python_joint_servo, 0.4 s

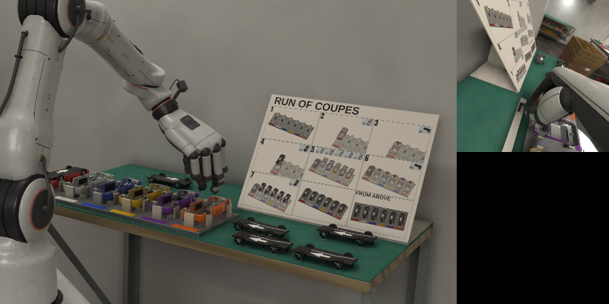R joints -39 14 105 -66 79 109, 581 231 51, 24 10 -97, 40 -92 0, 3, tips 21 49 176, 22 84 178, 9 62 106, -14 57 94, -30 56 85. Torso joints 346. Base. Camera -260 -1224 497, 51 83 -21, 86 -51 5
arm.servo_j([-0.687, 0.242, 1.827, -1.155, 1.374, 1.899])
arm.gripper.move(0.003)
arm.move_thumb(0.021, 0.049, 0.176)
arm.move_index(0.022, 0.084, 0.178)
arm.move_middle(0.009, 0.062, 0.106)
arm.move_ring(-0.014, 0.057, 0.094)
arm.move_little(-0.030, 0.056, 0.085)
torso.move(0.346)
base.move(0.000, 0.000, 0.000)

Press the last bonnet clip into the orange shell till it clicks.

arm.servo_j([-0.675, 0.316, 1.768, -1.154, 1.352, 1.910])
arm.move_index(0.022, 0.085, 0.178)
arm.move_middle(0.009, 0.062, 0.105)
arm.move_ring(-0.014, 0.057, 0.093)
